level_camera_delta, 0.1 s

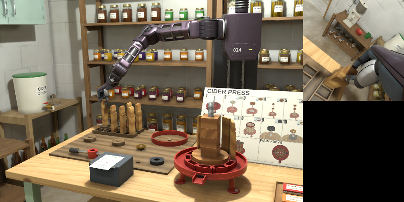R -260 377 1681, -1 100 1, -92 -2 40, 2, tips 13 28 104, 14 48 105, 5 37 58, -8 34 51, -17 33 46. Base. Camera 526, 0 22 98, 100 2 0

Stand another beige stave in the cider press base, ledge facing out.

R500485500500500500498t501511496i501489495m500500498r500500500l500500499 B500500500
